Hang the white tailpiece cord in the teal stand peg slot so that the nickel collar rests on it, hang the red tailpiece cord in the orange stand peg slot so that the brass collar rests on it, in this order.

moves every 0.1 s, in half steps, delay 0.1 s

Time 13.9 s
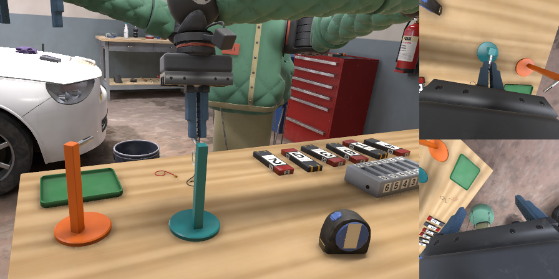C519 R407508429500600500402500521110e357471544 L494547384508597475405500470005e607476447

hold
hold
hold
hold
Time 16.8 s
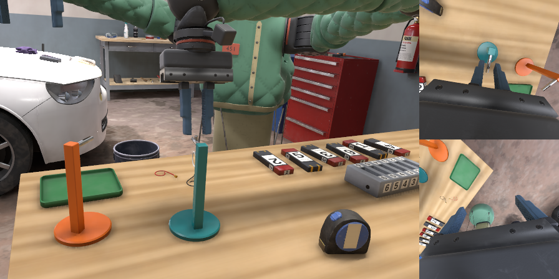C519 R407508429500600500402500521110e357471544 L494544384508597475405500470022e607475447

L493500545506488504500e486502498
L485524567509484505500e486520493
L482544582512480506500e489538490
L481558586512476507500e486542489
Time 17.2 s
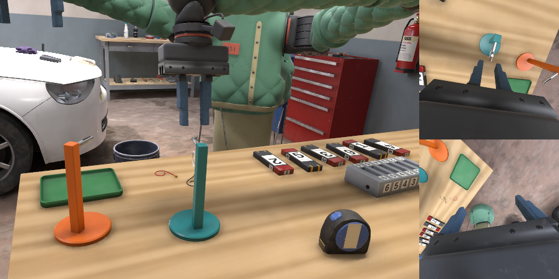C519 R407508429500600500402500521110e357471544 L492544393507598479407499463026e607473447

L482566588515474508500e486544489
L481574585515476508500
L481576580513476509500
L483578575512476507500
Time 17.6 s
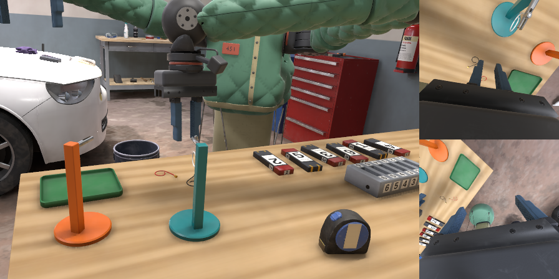C519 R407508429500600500402500521110e357471544 L488558410504599489415498448026e607480446

L487574566512478507500
L488566554512484506500
L492552539507488505500
L496534524504492503500
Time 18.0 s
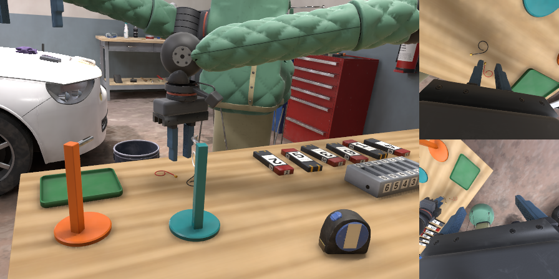C519 R407508429500600500402500521110e357471544 L484574424501600498424499435026e606490444

L501522511
L502512504
L501506502
hold
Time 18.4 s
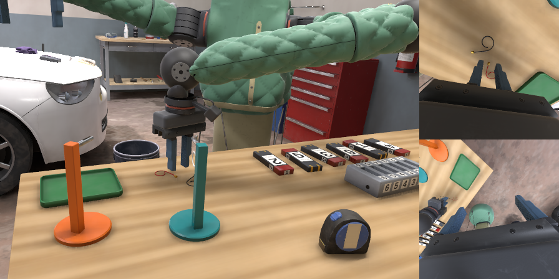C519 R407508429500600500402500521110e357471544 L483580427500600500426500433026e606494444

hold
hold
hold
L503498501
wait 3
L503502501500500500497
L503506501
